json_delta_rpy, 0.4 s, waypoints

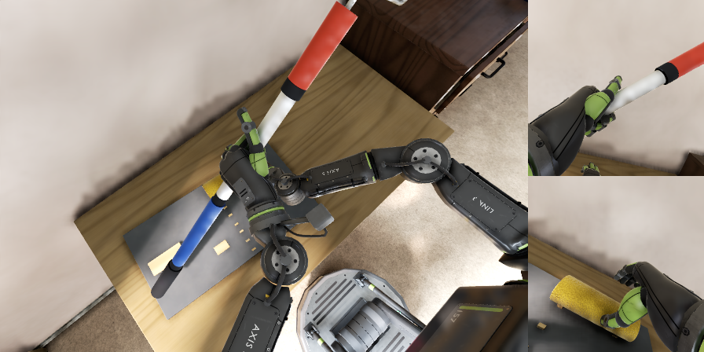R 705 57 897, 47 16 -87, 88 -3 47, 76, tips 15 1 124, 21 92 126, 3 92 125, -13 93 122, -27 93 108. L 590 51 1242, 57 -77 -29, -79 -40 -47, 0, tips 64 -97 78, 21 -32 68, 5 -31 58, -11 -30 51, -28 -39 66. Base. Camera 387 213 1668, 29 -25 -92, -66 -76 0

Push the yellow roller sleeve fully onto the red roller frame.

{"right": {"position": {"x": -0.6, "y": 1.1, "z": -32.0}, "rotation": {"roll": 0.7, "pitch": -0.3, "yaw": -0.3}, "thumb": {"thumb_x": 0.2, "thumb_y": 0.3, "thumb_z": -0.3}, "index": {"index_x": 0.0, "index_y": 0.0, "index_z": -0.5}, "middle": {"middle_x": 0.0, "middle_y": 0.2, "middle_z": 0.0}, "ring": {"ring_x": 0.0, "ring_y": -0.2, "ring_z": 0.0}, "little": {"little_x": -0.5, "little_y": 1.8, "little_z": -0.1}}, "left": {"position": {"x": -0.5, "y": -0.1, "z": 0.6}, "rotation": {"roll": 0.5, "pitch": 0.2, "yaw": 0.0}, "thumb": {"thumb_x": 0.5, "thumb_y": 1.8, "thumb_z": 1.7}, "index": {"index_x": 0.2, "index_y": -1.0, "index_z": -4.5}, "middle": {"middle_x": 0.0, "middle_y": -3.9, "middle_z": -1.4}, "ring": {"ring_x": -0.2, "ring_y": -1.4, "ring_z": -2.4}, "little": {"little_x": -0.5, "little_y": -1.3, "little_z": -3.4}}, "base": {"forward": 0.0, "left": -0.2, "turn_left": 0.0}}
